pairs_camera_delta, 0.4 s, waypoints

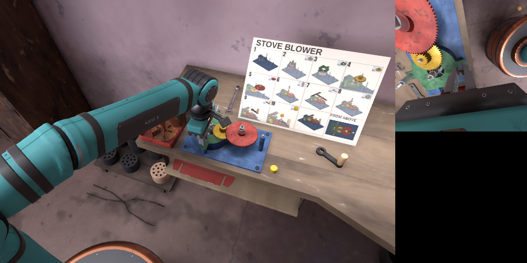R 19 23 877, 7 63 77, -38 73 -56, 15. Camera 1583, -7 -63 -77

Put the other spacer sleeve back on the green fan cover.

position x=+1 y=+5 z=+6 rotation rx=+0.1 ry=+0.0 rz=+0.0 grip=-6
